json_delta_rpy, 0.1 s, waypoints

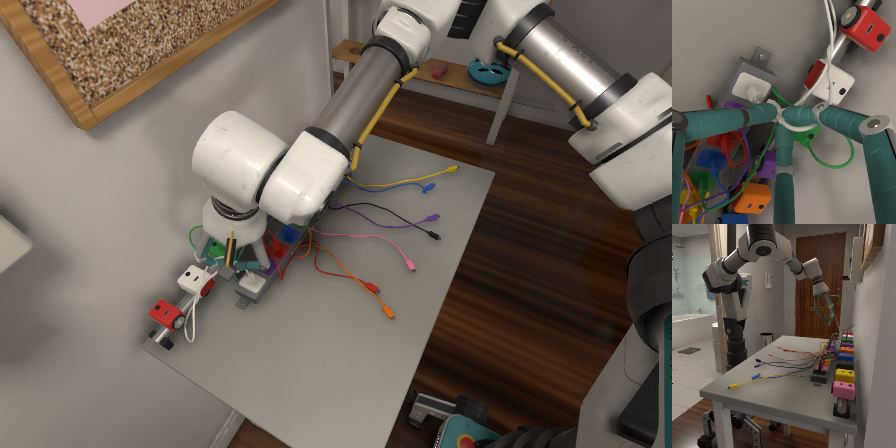R 615 -3 155, 36 0 -93, 93 -1 36, 2, tips 0 -13 198, 4 2 199, -4 2 198. Base. Camera 277 201 681, 32 -53 -79, -88 -47 -4

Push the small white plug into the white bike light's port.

{"arm": {"position": {"x": 55.4, "y": 17.7, "z": 14.1}, "rotation": {"roll": 0.2, "pitch": 1.7, "yaw": 0.2}, "grip": 0.04, "thumb": {"thumb_x": 0.0, "thumb_y": 13.0, "thumb_z": -4.0}, "index": {"index_x": -17.0, "index_y": -10.0, "index_z": -8.0}, "middle": {"middle_x": 16.0, "middle_y": -10.0, "middle_z": -8.0}}, "base": {"forward": -0.2, "left": 0.1, "turn_left": 0.0}}
